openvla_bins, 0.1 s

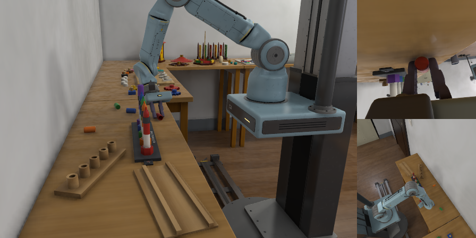R -87 -15 1182, 23 94 -26, 92 -12 38, 20. Base. Camera 361, 0 -95 -30

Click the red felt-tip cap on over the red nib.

128 123 126 129 127 129 0 128 128 128
